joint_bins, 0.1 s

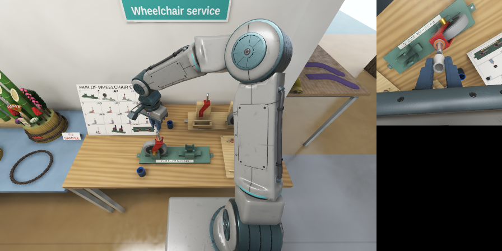R joints 2 33 51 107 -31 55 93, 440 288 251, 0 0 -100, 50 87 0, 17. Torso joints 601. Base. Head 0 51. Camera 0 150 799, 63 0 -78, 0 -100 0

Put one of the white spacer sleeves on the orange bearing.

127 129 126 129 127 126 129 0 128 128 128 128 128 128
